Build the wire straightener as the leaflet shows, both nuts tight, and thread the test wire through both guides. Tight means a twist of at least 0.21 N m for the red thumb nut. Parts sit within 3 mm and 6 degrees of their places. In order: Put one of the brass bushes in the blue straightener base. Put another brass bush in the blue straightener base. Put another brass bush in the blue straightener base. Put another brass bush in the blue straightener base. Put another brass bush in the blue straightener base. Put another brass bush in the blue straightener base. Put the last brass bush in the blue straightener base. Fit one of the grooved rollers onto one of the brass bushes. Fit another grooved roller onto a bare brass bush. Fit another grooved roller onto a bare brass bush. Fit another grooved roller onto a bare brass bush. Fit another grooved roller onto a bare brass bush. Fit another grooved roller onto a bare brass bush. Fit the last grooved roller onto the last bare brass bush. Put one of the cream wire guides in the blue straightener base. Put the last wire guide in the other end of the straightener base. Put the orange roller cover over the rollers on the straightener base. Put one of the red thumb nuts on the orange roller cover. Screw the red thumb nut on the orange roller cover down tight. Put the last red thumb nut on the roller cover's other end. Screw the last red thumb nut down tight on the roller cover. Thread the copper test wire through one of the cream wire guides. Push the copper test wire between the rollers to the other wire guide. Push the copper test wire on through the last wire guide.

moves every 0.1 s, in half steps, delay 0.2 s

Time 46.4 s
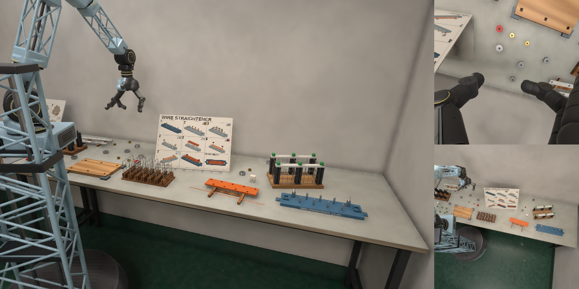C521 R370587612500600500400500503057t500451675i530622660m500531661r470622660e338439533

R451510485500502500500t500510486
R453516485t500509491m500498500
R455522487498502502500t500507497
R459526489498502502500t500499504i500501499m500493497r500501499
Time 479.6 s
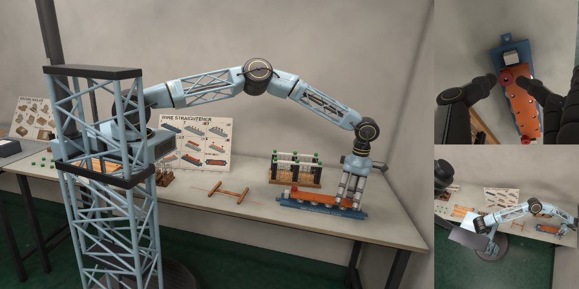C521 R637641488500600500451500413033t500471676i530617664m500527677r470618662e535529520

R498500500500414500500r500502498
R500500500500414500500
R500498498500414500500
R500498500500414500500
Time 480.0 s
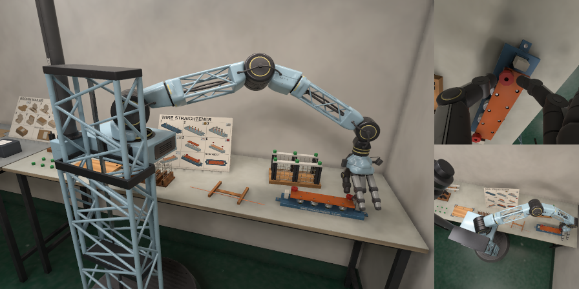C521 R637641488500600500516500401034t500470676i530625657m500528678r470624657e535524513

R498500500500414500500
R498500498500414500500
R500500500500414500500
R500498500500414500500
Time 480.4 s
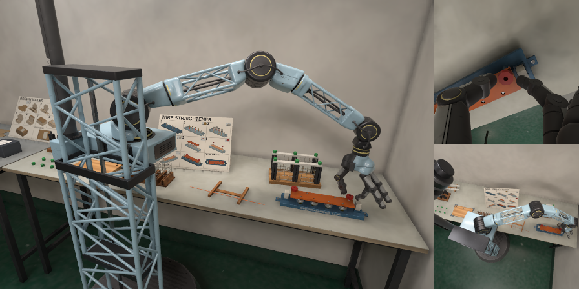C521 R637641488500600500579500439034t500470676i530625657m500528678r470624657e535521507

R500498500500412500500
R500498500500412500500
R500500500500412500500
R498500500500410500500
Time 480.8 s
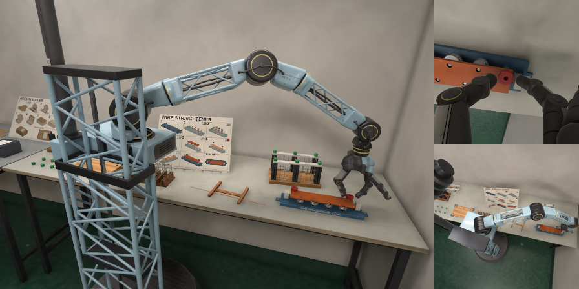C521 R637640488500600500600500501034t500470676i530625657m500528678r470624657e535519501

R498500498500410500500
R500500500500410500500
R500500500500410500500
R500500500498410500500
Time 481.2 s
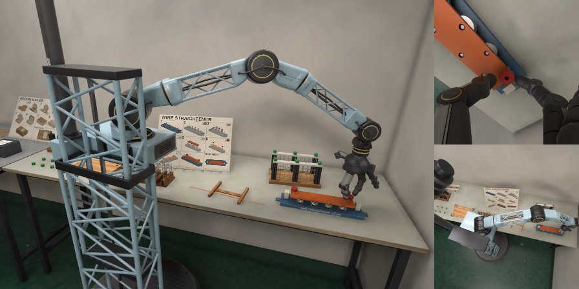C521 R637641488500600500576500565034t500470676i530625657m500528678r470624657e535518495

R500498498498412500500
R500498500500412500500
R500500500500410500500
R498500500500410500500
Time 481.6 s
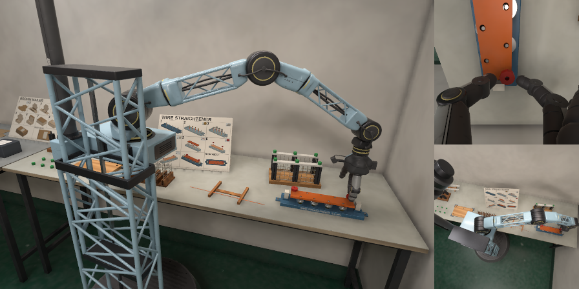C521 R637641488500600500517500598034t500470676i530625657m500528678r470624657e535517489

R498500500500410500500
R500500500500412500500
R500502500500418500500
R498502502500428500500
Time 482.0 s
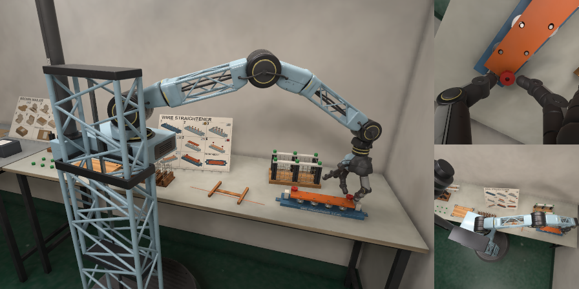C521 R637641488500600500451500587034t500470676i530625657m500528678r470624657e534518483

R498502500500454500500
hold
R500500500500498500500
hold
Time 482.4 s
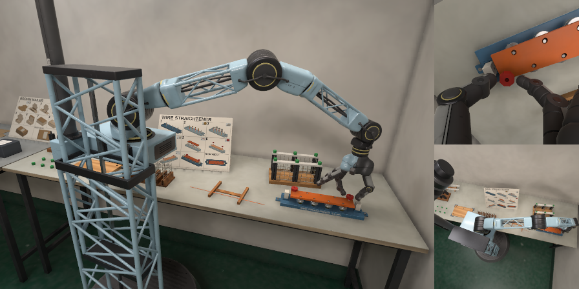C521 R637641488500600500423500564034t500470676i530625657m500528678r470624657e534518480

Rt500502500m500498500
R500500500t500505500m500495500
R500502502t500506500m500494500
Rt500506500m500494500
R500502500t500501499m500498499
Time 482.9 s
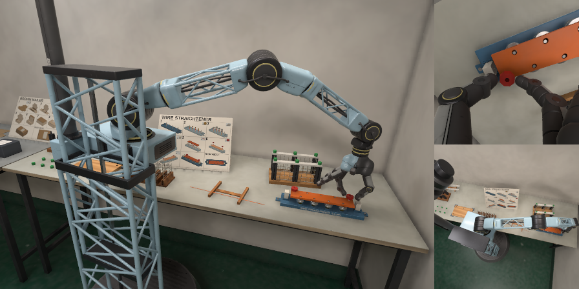C521 R637641489500600500423500564027t500474676i530625657m500524679r470624657e534519480

Rt500505498i500498501m500491497r500498502
R500502500t500510496i500495505m500483493r500494505
R500500500500524500500t500513495i500493506m500477491r500493506
R500500500500554500500i500492506r500492506
R500500498500574500500t500513496i500492506r500492506
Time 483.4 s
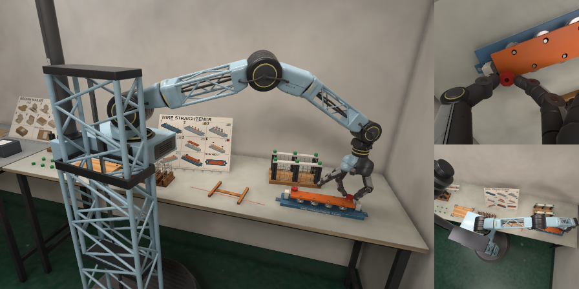C521 R637642489500600500424500565022t500477675i530621660m500522678r470621660e534519481

R500500498500586500500i500492506r500492506
R500500498500590500500i500492505r500492505
R500500498500590500500i500492505r500492505
R502500498500590500500i500492505r500492505
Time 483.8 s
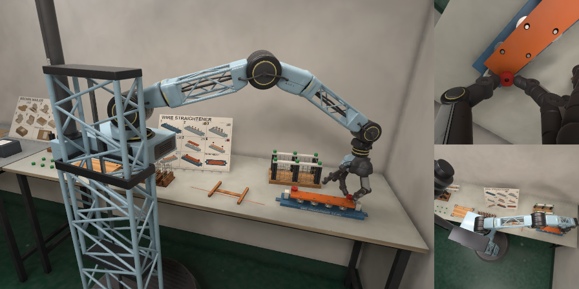C521 R637642489500600500465500594021t500478675i530613666m500522678r470612666e535518485

R502500498500590500500i500492505r500492505
R500500498500590500500i500493504r500491504
R500500498500590500500
R502500498500590500500r500495502
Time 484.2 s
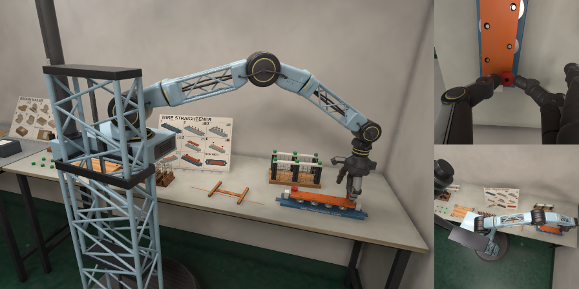C521 R637642488500600500541500591021t500478675i530601674m500522678r470601673e535518492

R502498500500590500500
R500498500500590500500
R500500498500590498500
R500500498500590498500t500513495i500498500
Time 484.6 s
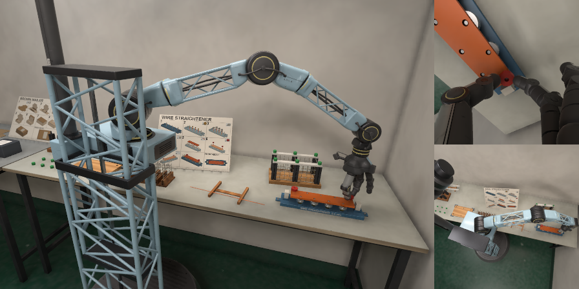C521 R637642488499600500590500544021t500477676i530599675m500521678r470595676e535519498

R500498498500590500500
R502500498500590500500i500498501
R500500500500588500500
R500500500500586500500
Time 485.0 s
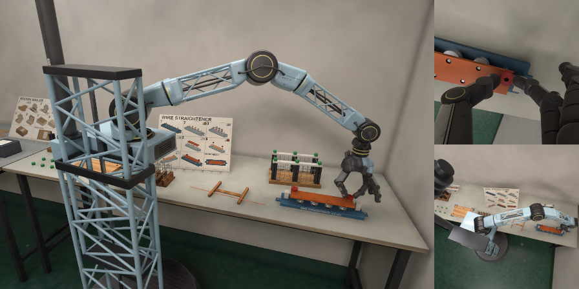C521 R637642488500600500597500477020t500477676i530596675m500521678r470595676e535520503

R500500500500586500500e500512530
R500500500500586500500
R500500500500586500500
R500500500500586498500
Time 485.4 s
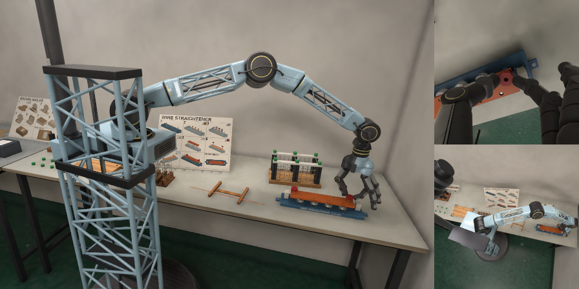C521 R637642488499600500562501422020t500477676i530596676m500520677r470595676e535523509

R500500500498586498500
R500500500500586500500
R502500500500586500500
R500500500500588500500e500518526
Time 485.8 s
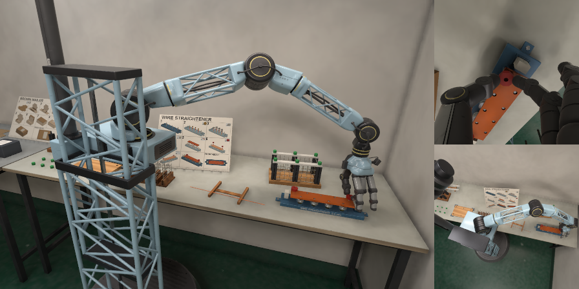C521 R637642488500600500501500400020t500477676i530596676m500520677r470595676e535524514

R500500500500588500500e500522530
R500500500500586500500t500511496m500485494r500501500e499532542
R500500498500588500500i500501499r500502499e498550556
R500502500498592500500t500507498i500504498m500490497r500504498e500570560
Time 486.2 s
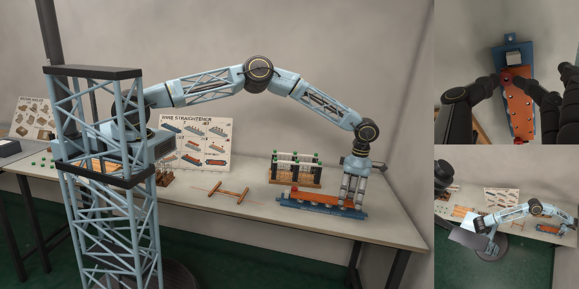C521 R637642488500600501445500416020t500477676i530596676m500520677r470595676e535527518

R500502500498588500500t500503499i500508496m500496499r500508496e499562546
R500504500500578500500i500511494r500511494
R500504500500552500500i500511494r500511494
R500504500500522500500i500508495r500509495
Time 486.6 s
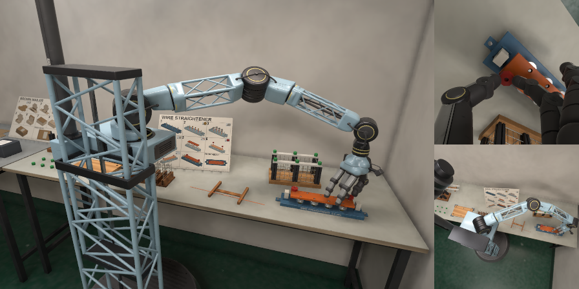C521 R637641488500600500405500469018t500478675i530600674m500520677r470599674e534539529

Ri500505496
Ri500503497r500503498
Ri500503498
Rt500501500i500501500m500497500
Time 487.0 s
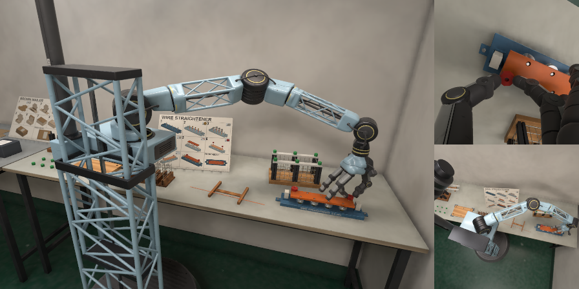C521 R637641488500600500400500493019t500479675i530611667m500521678r470612667e534540530

R500502500t500499500i500498502m500500501r500499501
Rm500501500r500499501
Rt500499500
R498502500t500498500m500501499
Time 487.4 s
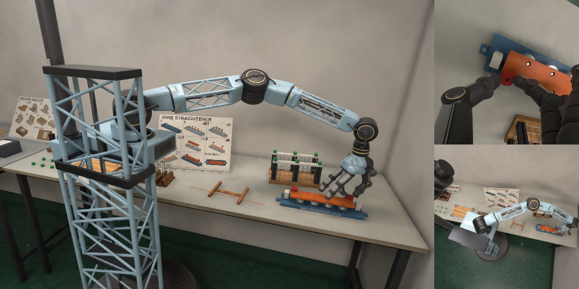C521 R637641488500600500400500493021t500478675i530611668m500522678r470612667e534540530

R498500500t500498500m500502500
R500498500500480500500t500494500m500505500
R500498500500448500500
R500498500500422500500i500504497r500504497e501476484
R498498498500410500500i500509493r500508494e504450462
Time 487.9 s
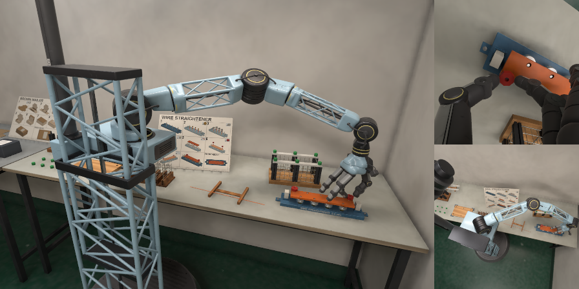C521 R637641488500600500403500475029t500473675i530611668m500526678r470612667e534539529

R498498500500408500500t500498501i500510492r500510492e502434444
R500496500500410500500i500509493r500508493e502438434
R500496502500412500500i500506495r500505495e501458448
R502496502500414500500r500503497
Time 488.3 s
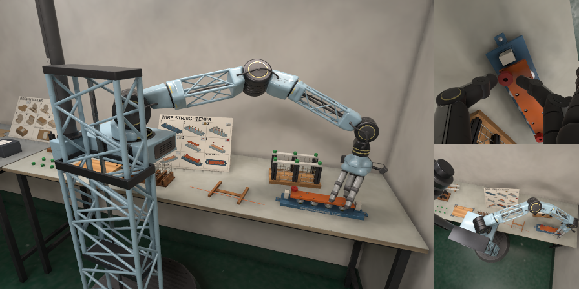C521 R637641488500600500442500419033t500471676i530621660m500527678r470621660e535527518

R500498502500414500500r500502498
R500500500500414500500i500501499
R498500498500414500500
R498498498500414500500r500501500
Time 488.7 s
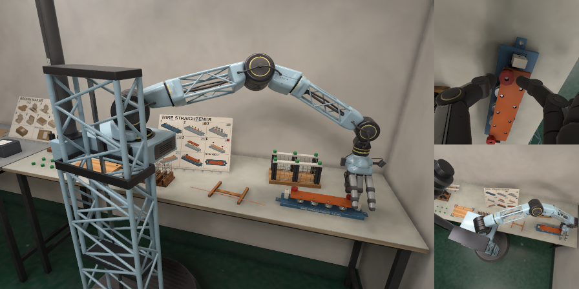C521 R637641488500600500496500400034t500470676i530624658m500527678r470624657e535524514

R500498500500414500500
R500500498500416500500
R500500500500414500500
R498500500500412500500
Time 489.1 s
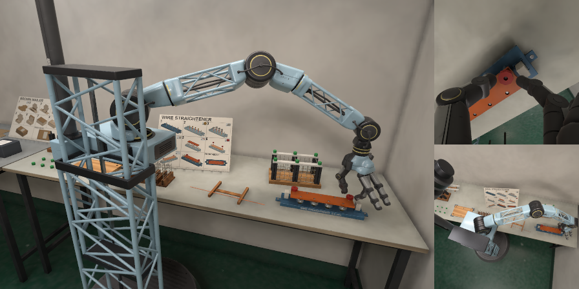C521 R637640488500600500559500419034t500470676i530624657m500527678r470625656e535521508

R498498500500412500500
R500498500500410500500
R500500500500410500500
R500500500500410500500
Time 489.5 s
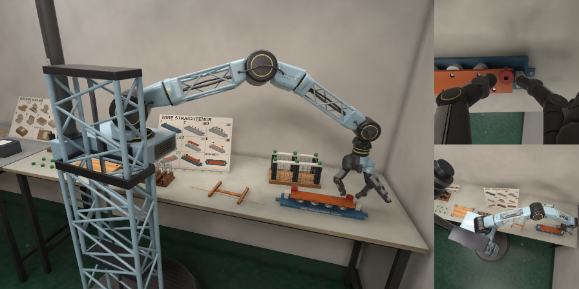C521 R637640488500600500598500482034t500470676i530624657m500527678r470625657e535519502

R498500498498410500500
R498500500498410500500
R500500500500412500500
R502498500500412500500
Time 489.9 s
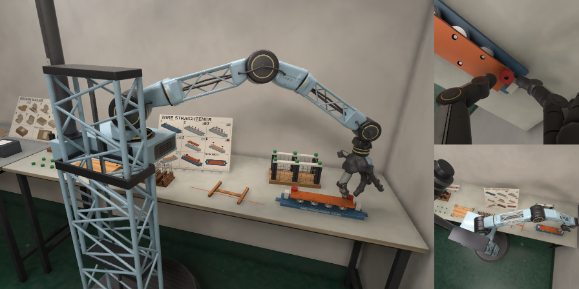C521 R637641488500600500587500549034t500470676i530624657m500527678r470625657e535518496

R500498498500410500500
R498500502500410500500
R500500500500410500500
R500500500500410500500
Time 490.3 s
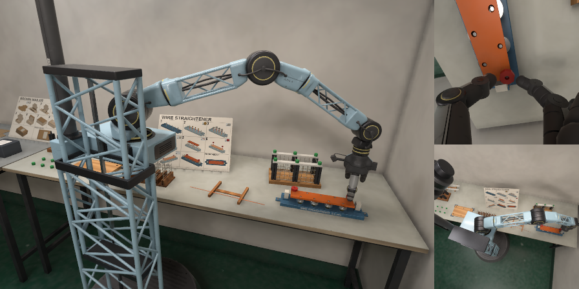C521 R637641488500600500536500593034t500470676i530624657m500527678r470625657e534517490

R500500500500412500500
R500500502500412500500
R500502500500410500500
R498502500500412500500
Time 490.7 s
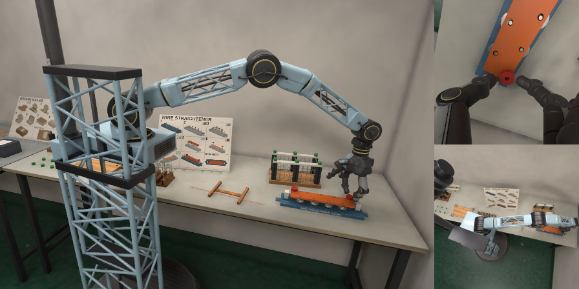C521 R637641489500600500468500595034t500470676i530624657m500527678r470625657e534518484

R498502500500418500500
R498502502500440500500
R500502500500472500500
hold
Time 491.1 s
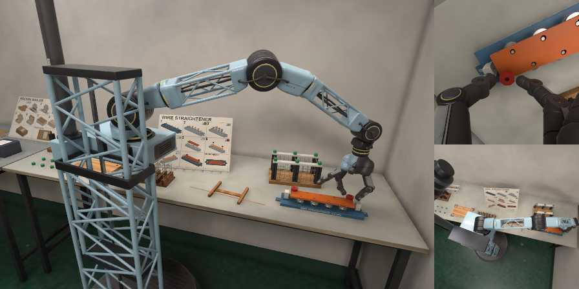C521 R637641489500600500423500564034t500470676i530624657m500527678r470625657e534519479

hold
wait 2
R498502500t500502500m500499501
R498504500t500505500m500496501
Rt500505500
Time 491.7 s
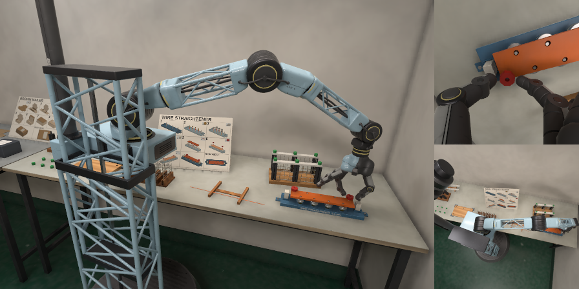C521 R637641489500600500419500559034t500470676i530624657m500527678r470625657e534519478

Rt500505500m500494500
Rt500505500m500494499
R500500500500504500500t500502499m500495498
R500500500500532500500t500507497i500495505m500487495r500497503
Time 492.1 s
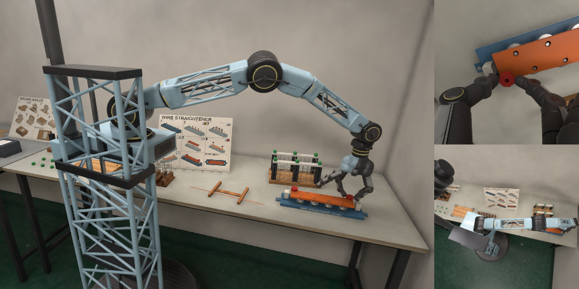C521 R637642489500600500419500559025t500475676i530624657m500523679r470625657e534519478

R500500500500564500500t500512495i500493506m500479491r500493506
R500498500500582500500t500513495i500493506m500478491r500491508
R502498498500588500500t500513495i500492506r500492506
R502498498500590500500i500492506m500478492r500492506
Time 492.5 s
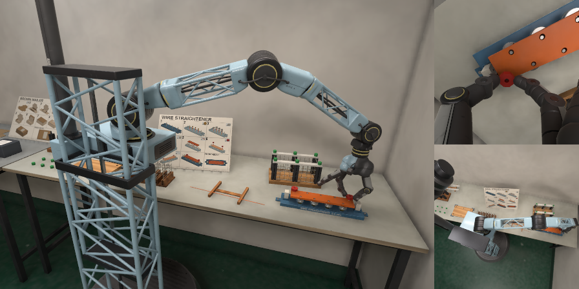C521 R637642489500600500436500577022t500477675i530621660m500522678r470622660e535519480

R502498498500590500500i500492506r500494505
R502498498500590500500i500492505
R502498498500592500500i500492505r500499500
R502498498500590500500r500498501
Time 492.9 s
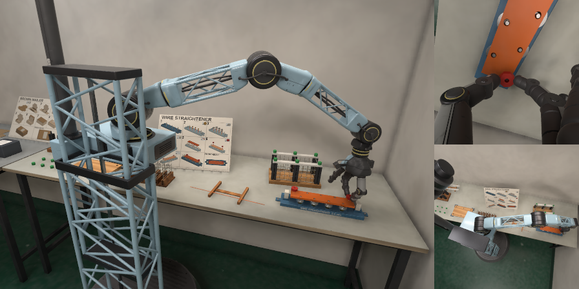C521 R637642489500600500499500600022t500477675i530611668m500522678r470609670e535518486

R502498498500590500500i500494503r500495503
R502498498500590500500r500494503
R502496498500590498500i500496502
R502496498500590498500i500496502r500496502
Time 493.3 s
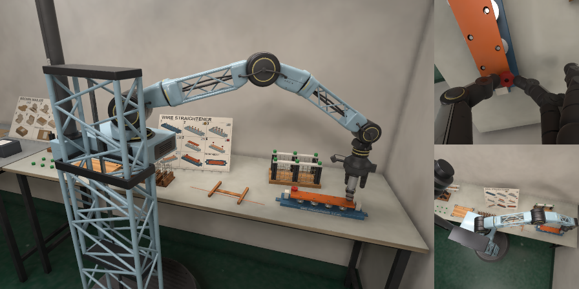C521 R637642489499600500563500578021t500477675i530603673m500522678r470606671e535519492

R502496498500590500500i500496502r500495502
R502498498500590500500
R500498496500590500500i500497501r500496502
R500496498500590500500t500514495m500480492r500497501
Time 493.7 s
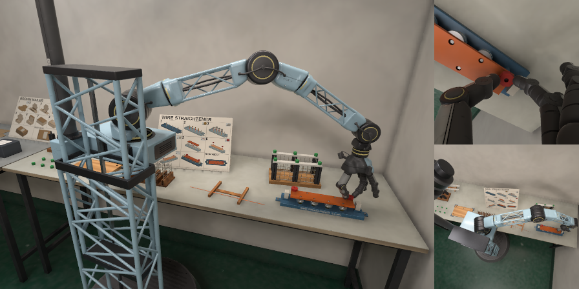C521 R637642489500600501599500511021t500476675i530597675m500521678r470598675e535519499

R500498498500590500500
R500498498500590500500
R500496498500588500500
R500496498498586500500
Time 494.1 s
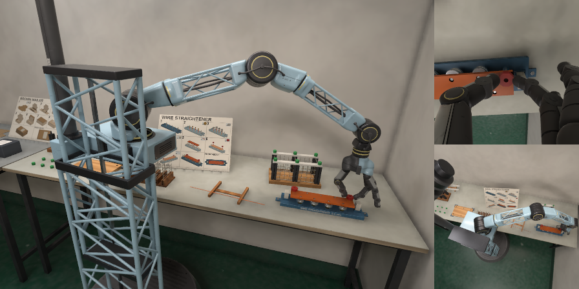C521 R637642488500600501584501445021t500476675i530595676m500521678r470594676e535521505

R498498498498586500500
R498498498500588500500
R500498500500588498500
R500498500500586500500
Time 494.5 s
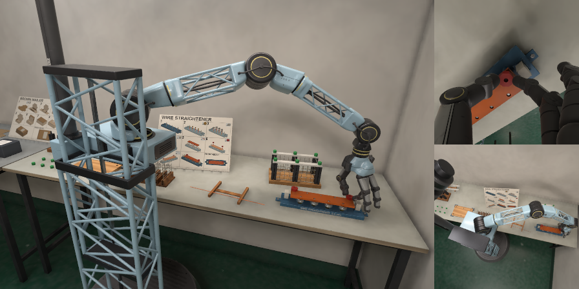C521 R637642488500600500532500405021t500476675i530595676m500520678r470594676e535523510

R500496500500586500500
R500498500500586500500
R500498500498586500500e498518530
R500498500498586500500e499534548
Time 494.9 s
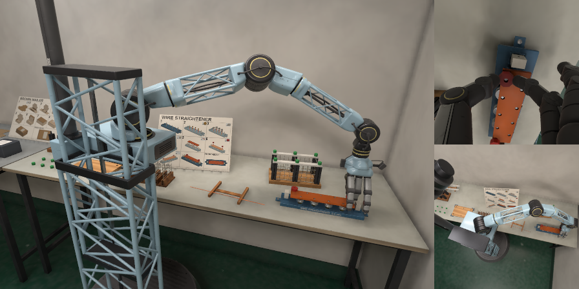C521 R637642488500600501466501406021t500476675i530595676m500521678r470594676e535525514

R500498500500590500500e498552562
R500498500500592500500e496560560
R500498500498588500500e495548544
R500498500498578500500
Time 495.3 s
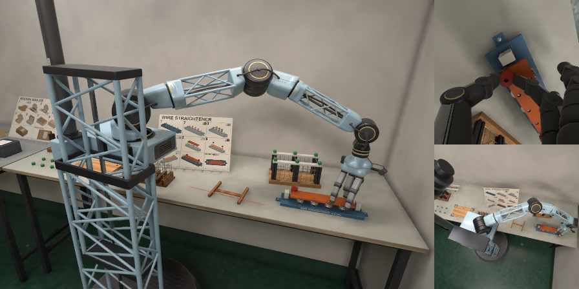C521 R637642488500600501414500449021t500477675i530595676m500521678r470594676e534535525

R500498500500548500500
R500500500500518500500
hold
hold
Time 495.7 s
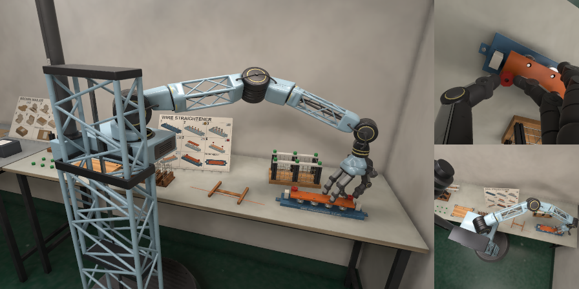C521 R637642488500600500400500493021t500478675i530595676m500521678r470594676e534538528

R500498500t500510497m500482493
R500496500t500504499m500493498
Rt500499500m500501500
hold
R498498500t500498500
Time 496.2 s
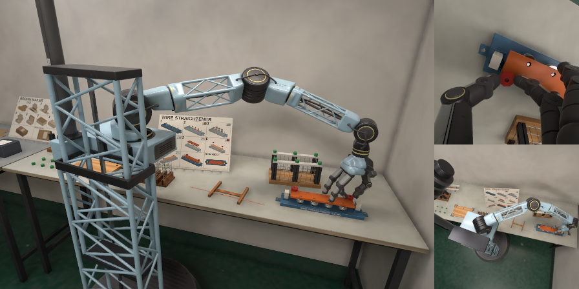C521 R637641488500600500400500494022t500477675i530595676m500523679r470594676e534538528

R498498500500494500500m500500499
R500496500500468500500t500497500m500502500
R500496500500442500500t500495500i500509496m500505500r500509496
R500498500500424500500i500517491m500504500r500519490e500468476
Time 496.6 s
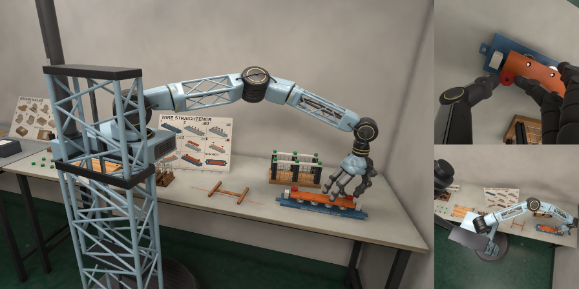C521 R637641488500600500401500489024t500476675i530595676m500523678r470594676e534538528

R498498500500414500500t500497501i500517490r500520488e503448454
R500496498500410500500i500516489r500516489e502440438
R500496500500412500500i500514489r500512491
R500496502500414500500t500499500i500510492r500509493
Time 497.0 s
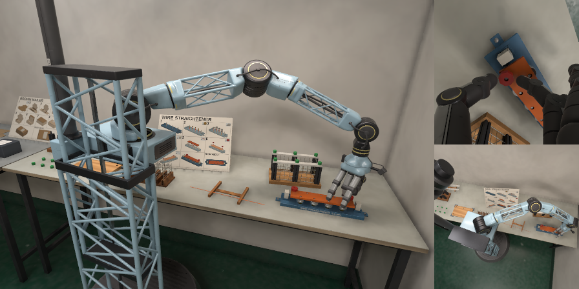C521 R637641488500600500430500428033t500471676i530613666m500528678r470615664e535528519

R500498504500414500500i500506495
R500498500500414500500r500502498
R498500498500414500500
R498500500500414500500i500501499
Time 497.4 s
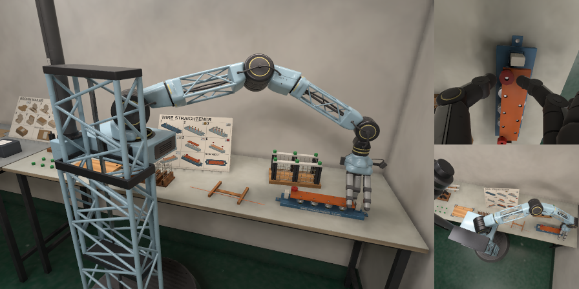C521 R637641488500600500490500401034t500470676i530624658m500528678r470624658e535524514

R500498500500414500500
R500498500500414500500
R500500500500414500500
R498500500500414500500
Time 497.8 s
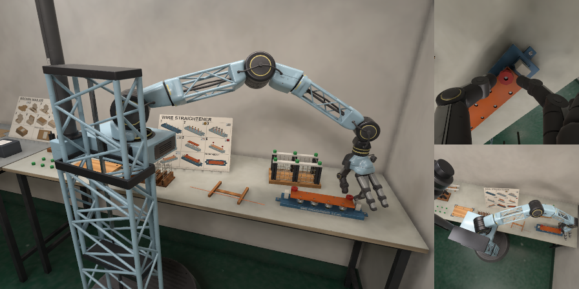C521 R637641488500600500553500415034t500470676i530624657m500528678r470624657e535521509

R500498500500414500500
R500498498500414500500
R500498500500412500500
R498500500500412500500
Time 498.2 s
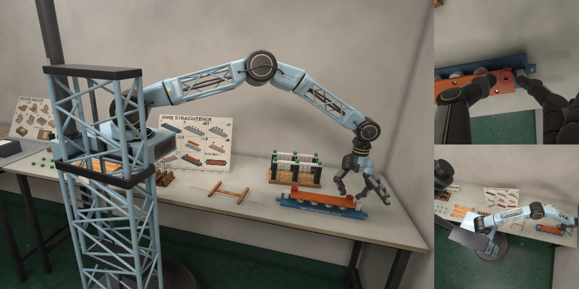C521 R637641488500600500591500459034t500470676i530624657m500528678r470624657e535520505

R498500500500412500500
R500500498498410500500
R500498500498410500500
R500498500500410500500
